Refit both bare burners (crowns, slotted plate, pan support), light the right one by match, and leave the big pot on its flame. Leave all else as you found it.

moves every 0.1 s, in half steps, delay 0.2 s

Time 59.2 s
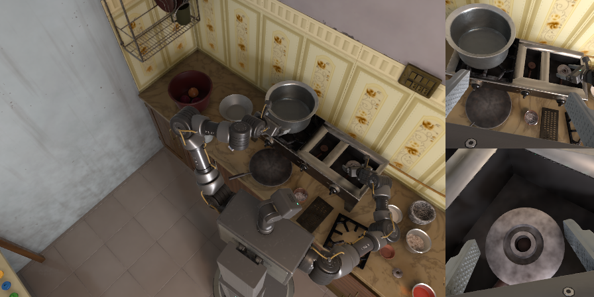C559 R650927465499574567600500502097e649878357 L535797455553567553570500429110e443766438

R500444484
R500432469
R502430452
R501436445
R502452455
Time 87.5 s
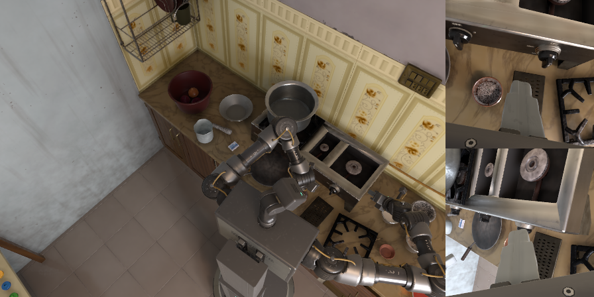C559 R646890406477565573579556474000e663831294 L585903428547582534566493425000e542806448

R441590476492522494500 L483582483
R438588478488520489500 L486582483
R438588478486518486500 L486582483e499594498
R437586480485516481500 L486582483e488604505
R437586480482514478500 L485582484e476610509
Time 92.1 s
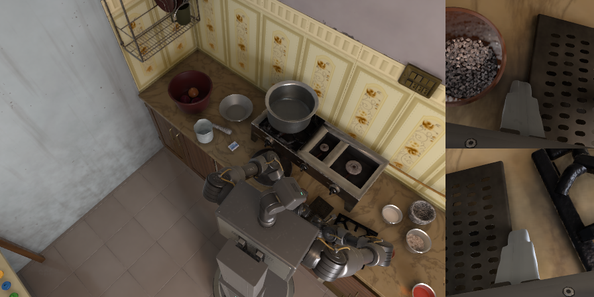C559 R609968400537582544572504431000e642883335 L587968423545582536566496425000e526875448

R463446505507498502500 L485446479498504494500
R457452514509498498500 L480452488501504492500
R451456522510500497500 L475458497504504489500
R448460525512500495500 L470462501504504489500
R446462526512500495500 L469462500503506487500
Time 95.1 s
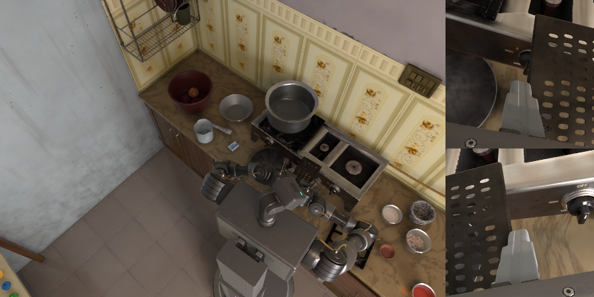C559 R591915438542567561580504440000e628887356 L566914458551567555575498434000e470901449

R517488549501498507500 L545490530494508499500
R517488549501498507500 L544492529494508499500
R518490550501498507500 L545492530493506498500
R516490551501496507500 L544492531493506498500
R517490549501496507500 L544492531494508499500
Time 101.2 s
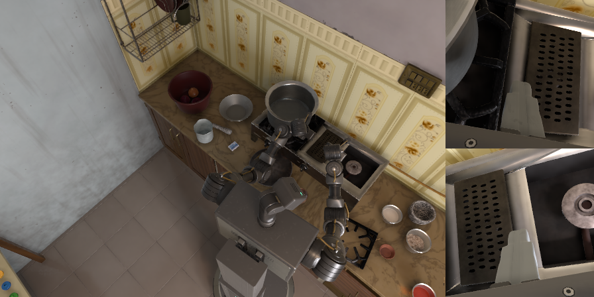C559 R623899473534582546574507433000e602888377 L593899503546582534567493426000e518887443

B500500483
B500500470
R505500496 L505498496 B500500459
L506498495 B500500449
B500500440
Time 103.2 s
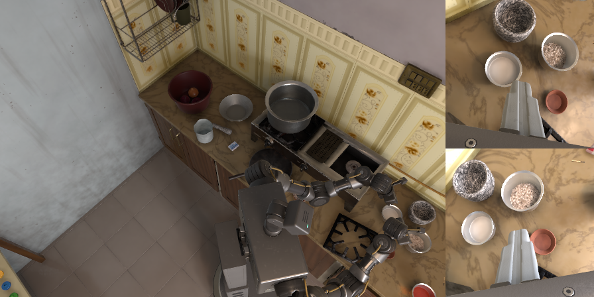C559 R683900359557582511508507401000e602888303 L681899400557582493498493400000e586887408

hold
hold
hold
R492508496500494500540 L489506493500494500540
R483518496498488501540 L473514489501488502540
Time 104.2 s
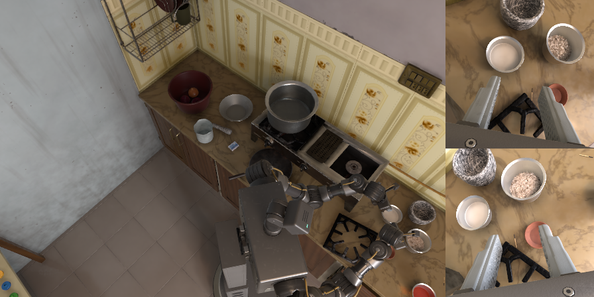C559 R676907357553582519526505404058e594896302 L669906396556583503516493402059e576896407

R461548490497470503500 L423550470501466504500
R462550492496470501500e457526507 L423552470501466504500
R462552492497472500500e466520502 L425556468501466504500
R465554492498472501500e472516500 L429558470499466506500
R468558495497470503500e477512498 L430560472499468506500
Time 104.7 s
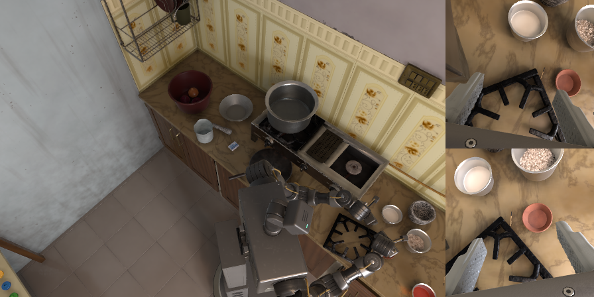C559 R666920355547584529550502413081e582904303 L650919388550584521545495411080e565904413

R469560497496470501500e488510489 L430562475501468504500
R469564497496472501500e498510473 L430566475501468504500
R470566498497472503500e508506460 L430568475499466506500
R470566498497470503500e509504457 L431566476499466506500
R472562497497472503500e507502458 L435562478501468504500
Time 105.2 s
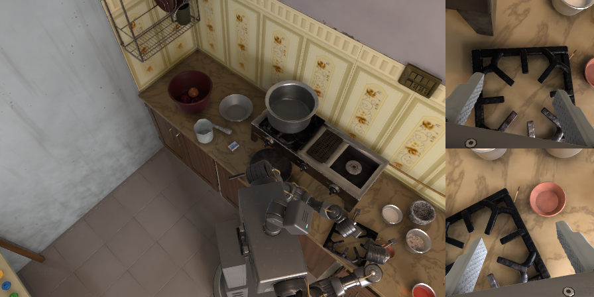C559 R658936354537585537570500429081e579907297 L631935381539586534569497428080e560908414

R473556499497474503500e511502457 L442556480501472504500
R480542501498480501500e511500466 L457542486500480503500
R486530499498486501500 L471530490500486503500
R494514499 L485514494
hold
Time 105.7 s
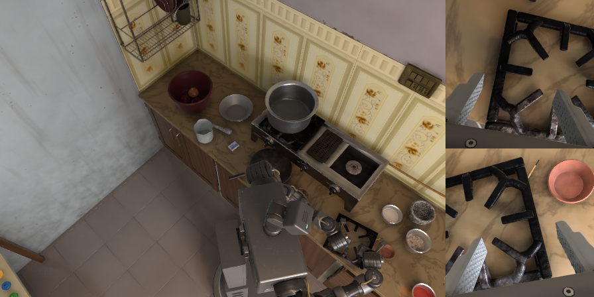C559 R652948354528587542583500444081e582907288 L619948376528586542583500445080e556909412

L500500500
hold
R500500500
hold
hold
L501500502
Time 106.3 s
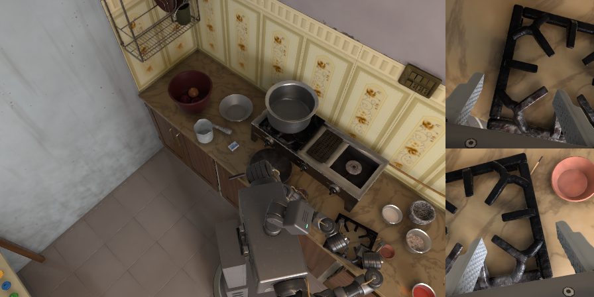C559 R652949354527587542584500445081e582907288 L618949376527587542584500445080e556910412

hold
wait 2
R505514512e511494491 L506514511
R512532524e524488483 L512534521
R522556536e544476484 L522556536
R528572544e553468498 L528572544
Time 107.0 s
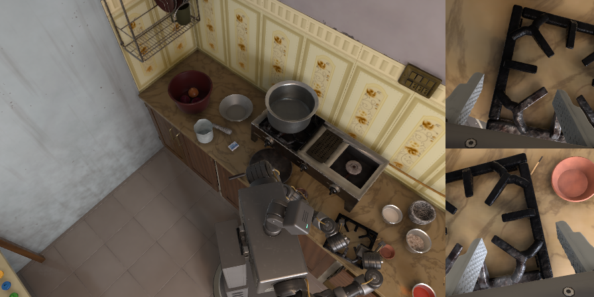C559 R653951355527587542584500445081e584906287 L619951377527587542584500445080e556909414

R526574535e544468510 L526572541499500498500
R519564523e533474515 L516564526
R509550514502500499500e524478514 L509550514
R504536507e519484510 L504536507
R501520502e509490505 L501520502
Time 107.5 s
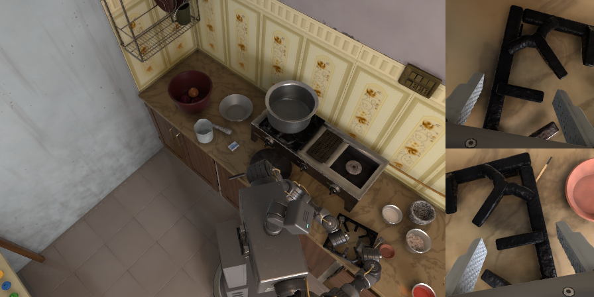C559 R658968364527587542584500445081e595899289 L625968386528587542584500445080e560906420

hold
hold
hold
hold
hold
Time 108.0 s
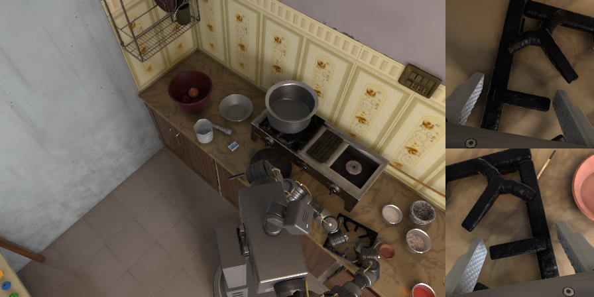C559 R659971364527587542584500445081e596897290 L625971386528587542584500445080e561906420

R500500500500500500460 L500500500500500500460
R500500500500500500460 L500500500500500500460
R500500500500500500460 L500500500500500500460
R500500500500500500460 L500498500500500500460
R497500503500500500490 L500498500500500500490
R497500503500500500490 L500498500500500500490
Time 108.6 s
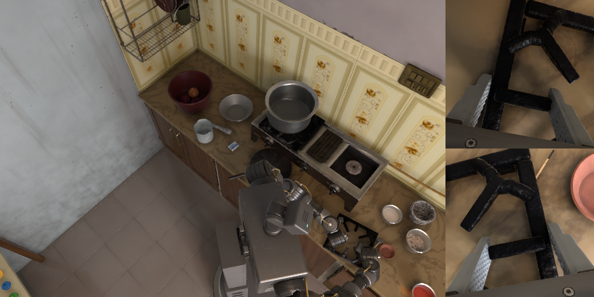C559 R659971364528587542583500445064e596897290 L625971387528587542584500445063e561906420

R497500503500500500490 L500498500500500500490
hold
hold
R498500501
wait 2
R498484501 L502484499
R498468501 L502466499
R500448500 L503448497
R502442496 L505442493
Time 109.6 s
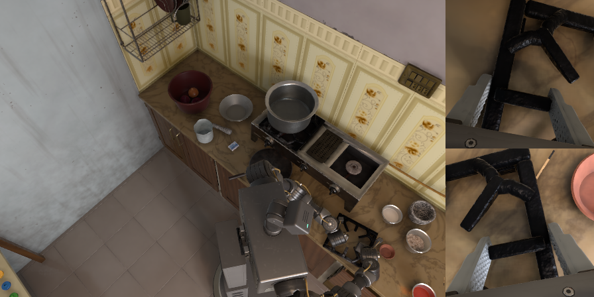C559 R659969364528587541583500445064e596898289 L625969387527587542583500445063e560906420

R512436483502502499500 L516436485500504497500
R522434469502508499500 L532434476499508498500
R534434456503510500500 L546432468499512498500
R540434451503512500500e515488477 L552434463499514498500
R542434450502514499500 L558432463497516497500
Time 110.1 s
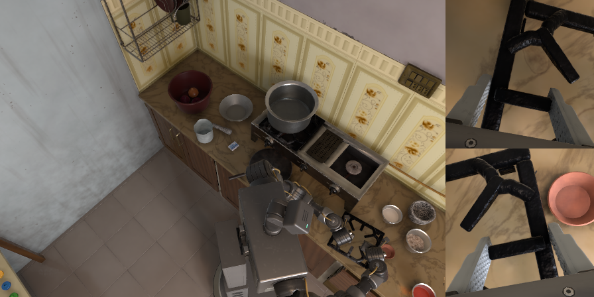C559 R663954358530587540580500440064e599896283 L630954383529587541581501441063e562906415

R543432452502516499500 L560432466497518497500
R543430457502518499500 L564430474497520497500
R545432463500520500500 L569430483497522497500
R545434473501522502500 L572434493497524497500
R543436480503524500500 L574436502497526497500
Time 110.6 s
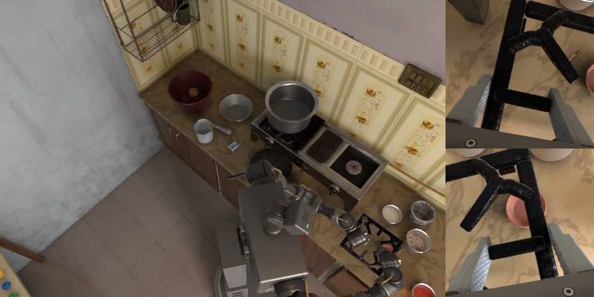C559 R675938346536587534569499428064e604891279 L646938376535586536570502429063e573899407

R541440490502524499500e521478522 L572440509497526497500
R537442495502524499500 L570438513496526498500
R536446499503524500500 L567440515496526498500
R535448502502524499500 L568442517497526497500
R535450502502524499500 L570446515496526498500
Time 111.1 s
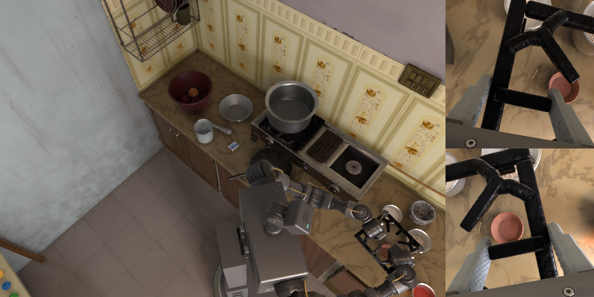C559 R686923343543587525551500414064e610884284 L665923378542587527551502414063e583890406

R535450502500526500500 L570446515496528498500
R534448503500524500500 L568444514496526498500
R531450503502524499500 L567446512495526497500
R525456503502520499500 L554452510495522497500
R518468503502514499500 L541464505496516498500
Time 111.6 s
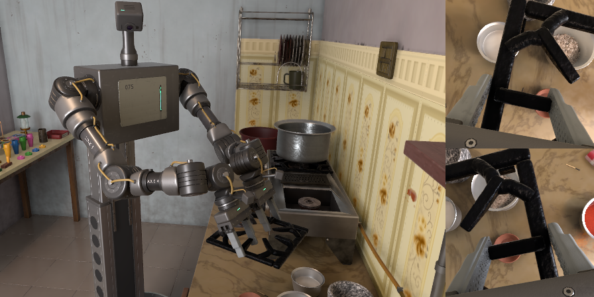C517 R522641474541587472443500418064e431605504 L545641507542587474444502417063e510605593

R506482494500508498500 L514478486496508502500
hold
hold
L496492502494500504500
hold
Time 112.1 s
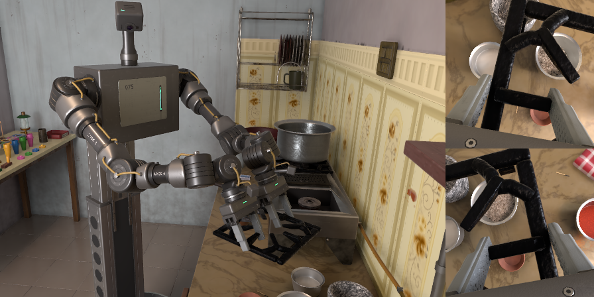C517 R524638472539587468437500422064e434602503 L550637504540587470438502422063e513599591

hold
hold
R498498502
hold
L494490500
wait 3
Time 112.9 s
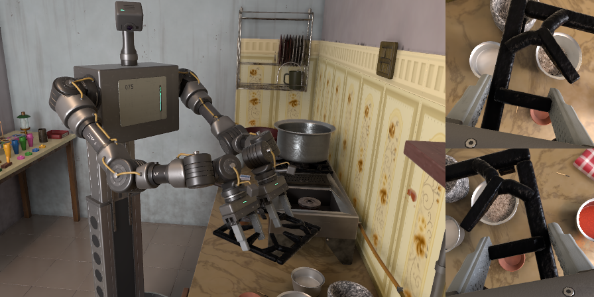C517 R524637472539586468437500422064e434602503 L550637504540587471438502421063e513599591

B500500503
B500500512
L496492502 B500500526
R502498506 B500500541
R504498510 L502494508 B500500553
B500500562
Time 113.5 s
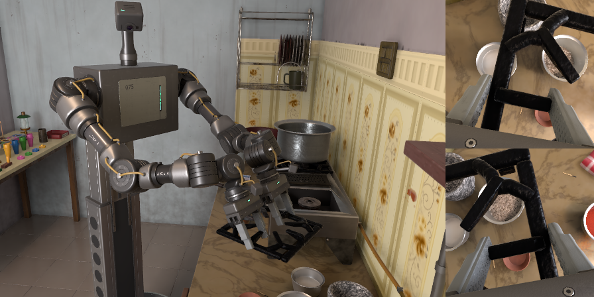C517 R531637477541586471442500419064e442602506 L555637511542587473442502418063e514599599

B500500569
R498496502 B500500574
R498496502 L494490500 B500500574
B500500573
B500500571
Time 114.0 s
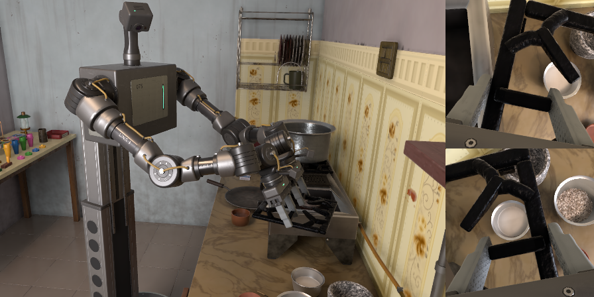C517 R562638515547587481463500407064e469602520 L577637553547587484464502407063e516599628

R498498502500500500500 B500500564
R496498500 B500500555
B500500544
L494490492 B500500531
R496498494 B500500517
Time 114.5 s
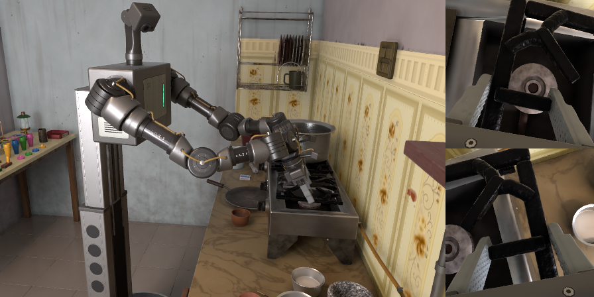C517 R582638556549587493487499401064e489602537 L588637597549587495488501401063e511599654

R496498492 L496490490494502500500
L496492490
hold
hold
hold
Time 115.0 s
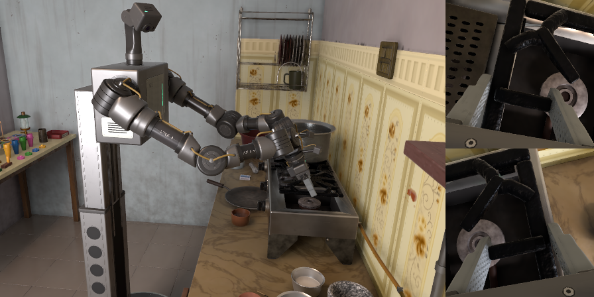C517 R585638563550587495491500400064e492602540 L588637604550587498492502400063e510599656

hold
hold
hold
R496500498500500500500 L496496498498500500500
R496506496 L498502496498502502500
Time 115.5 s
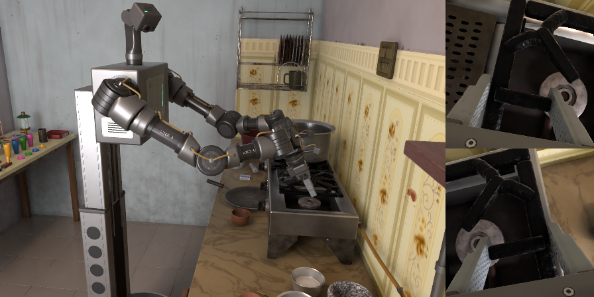C517 R585638563550587495491499400064e492602540 L588637604550587497492502400063e510599656

R504522498 L504520496
R512538498 L512536498
R516540498498500498500 L514538500
R514532498 L514530500
R506516498 L506514500
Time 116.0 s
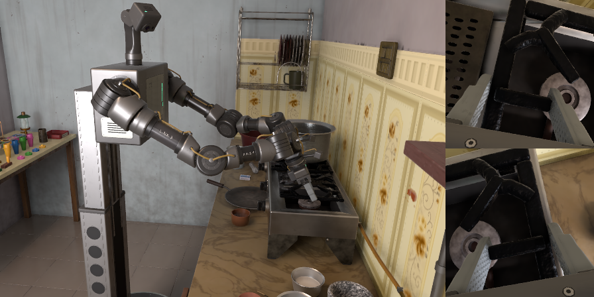C517 R586644562549587495490500400064e492601538 L590643603549587497491502400063e510597656

hold
hold
R496504498 L494502502
R498516498 L496512502
R498520498500500500500 L498518502
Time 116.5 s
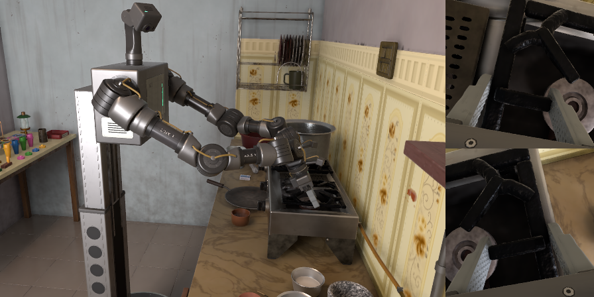C517 R588647562550587495490500400064e492601538 L592647603549587497491502400063e510597656

R498516498 L498514500
R498512498 L496510502
R496508500 L496504502
L496500502
R496502500
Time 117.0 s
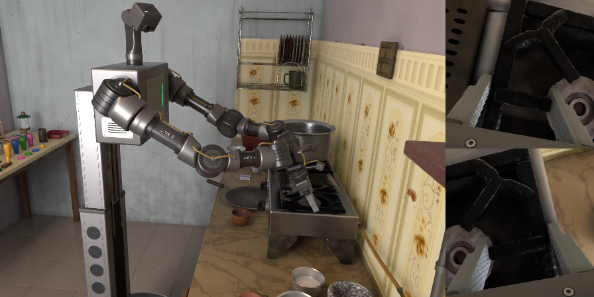C517 R588652562550587495490499400064e491602538 L592652603549587497491502400063e510598656

hold
hold
L498494500
hold
L498494500498500500500
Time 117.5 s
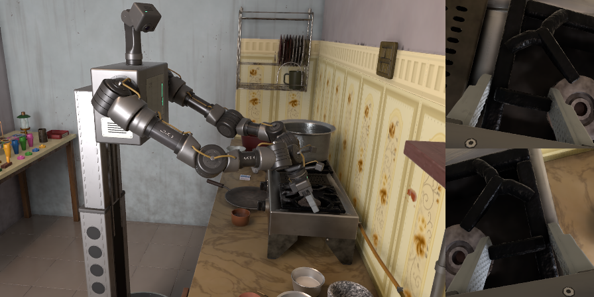C517 R588652562550586494490499400064e491602538 L592652603549587497491501400063e510598656

hold
R498502498502500500513 L498498500500500500513
hold
R498502498
hold
R498500498
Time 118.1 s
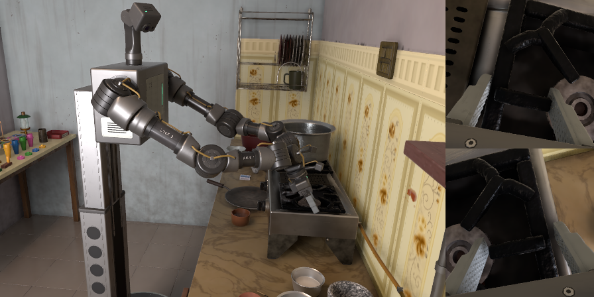C517 R588652562550586495491499400076e491602538 L592652603549587497491502400075e510597655

R496488498 L498490500500500500500
R494470500 L494470502500500498500
R490446504 L486448502
R480432504 L476436502
R462428506 L460430501
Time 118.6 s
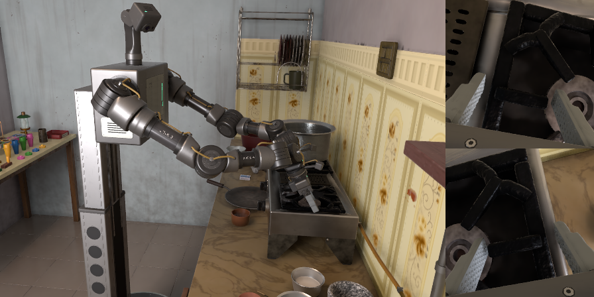C517 R587649561550586495490500400077e491602537 L591648603550587497491502400076e510598657

R448428507500500502500 L446430503
R450440503e489530554 L450442505
R464458502e487528562 L464458504
R480478502 L478478502
R492492502
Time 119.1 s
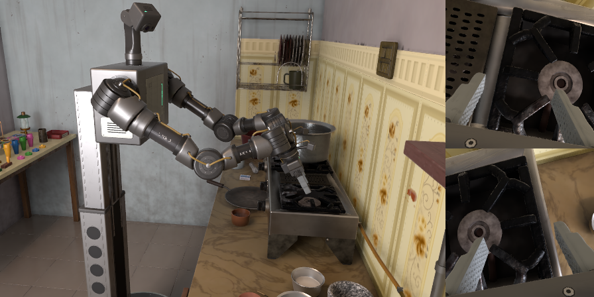C517 R577632563550586495490500400077e489607546 L581631604550586497491501400076e505605653

hold
R500502500
hold
hold
hold
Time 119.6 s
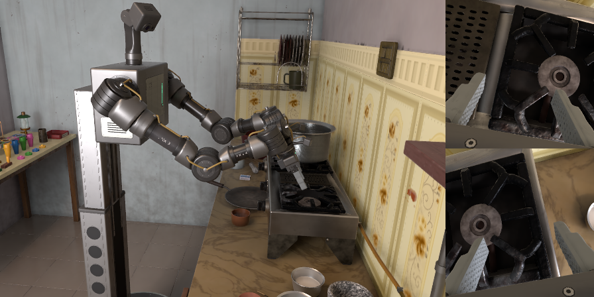C517 R575630563550587495490500400077e488608549 L579630604550587497491502400076e504605652

R500500502 L500502502
R500500502
hold
hold
L508498506498500492481
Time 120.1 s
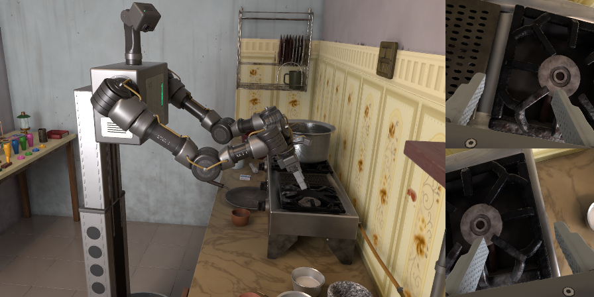C517 R575630563550587495490500400077e488608549 L579630604550587497491502400076e504605652

L518498512494500482500
L528498522490502472500
L530498526488502466500
L528500534486502464500
L521500542486502464500
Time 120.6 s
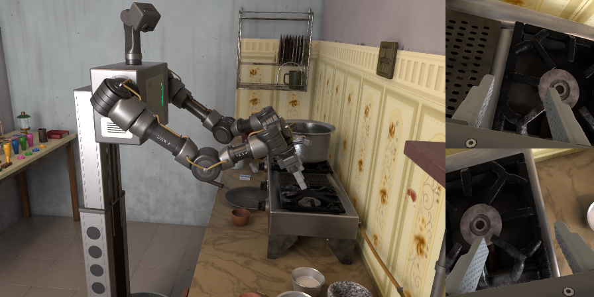C517 R575630563550587495490500400077e488608549 L584630608564576492491498400057e507607667

L505502560488502466500e500496642
L487504576488500466500e492486648
L469508590490500472500
L457508601492500478500
L449510599496498484500
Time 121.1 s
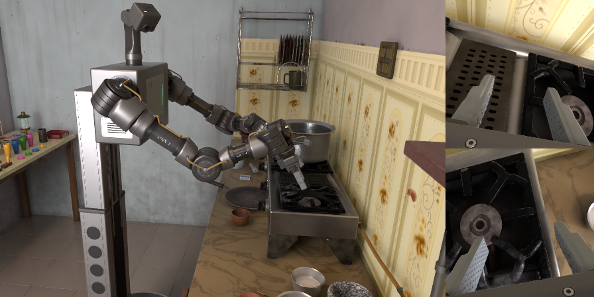C517 R575630563550587495490500400077e488608549 L583631624583553485488490401057e506604703

L445512597498496490500
L443512593498496494500
L441512593
L439514593502498498500
L437514593502498500500
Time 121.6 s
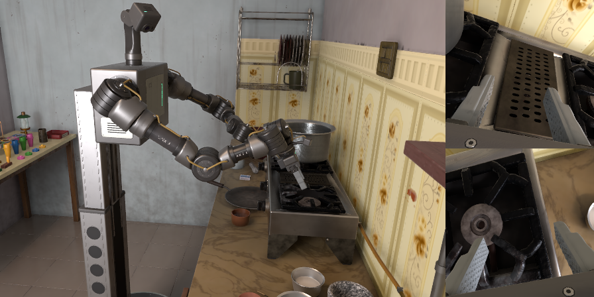C517 R575630563550587495490500400077e488608549 L569634649588546485489488401057e499594730

L437516593502496502500
L437516591502496504500
L437518591502496504500
L437518591502496504500
L437520591504498506500
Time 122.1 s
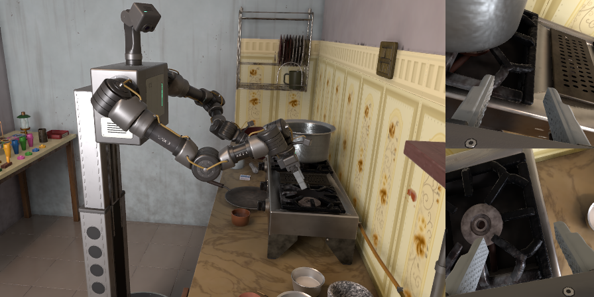C517 R575630563550587495490500400077e488608549 L553638673587548488492490401057e485590748

L437520591504498508500
L435522591504498510500
L433522591504498510500
L435522591504498510500
L437526591504498512500
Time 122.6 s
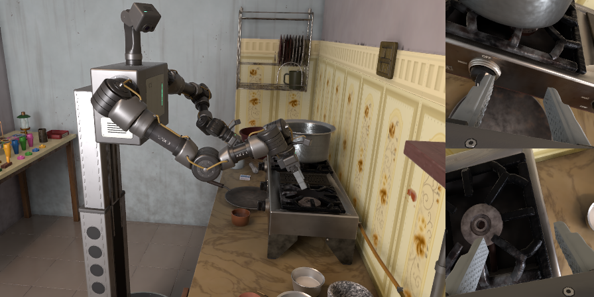C517 R575630563550587495490500400077e488608549 L536643697584554491494493400057e466581763

L437528593506498514500
L439528593506498514500
L439530593504498516500
L441532593504500516500
L445536595506500518500
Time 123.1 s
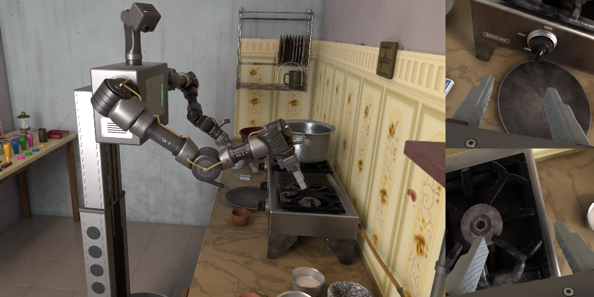C517 R575630563550587495490500400077e488608549 L520650720577564495497496400057e449565772

L449540597506502520500
L457544597506502522500
L465550594506504522500
L485560590506506524500
L507568582504508526500
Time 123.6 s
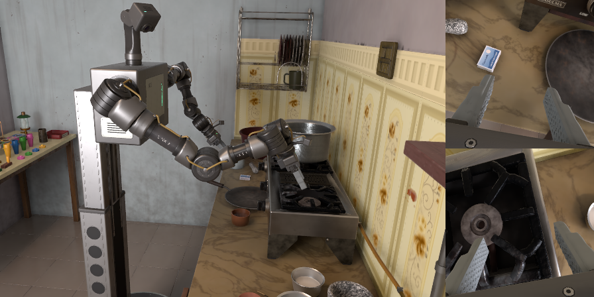C517 R575630563550587495490500400077e488608549 L508661745565576497495501400057e440555774

L539570560502510522500
L564570537502512520500
L580562515500512514500
L582552501500512510500e574556475
L562538495500508508500e560540477
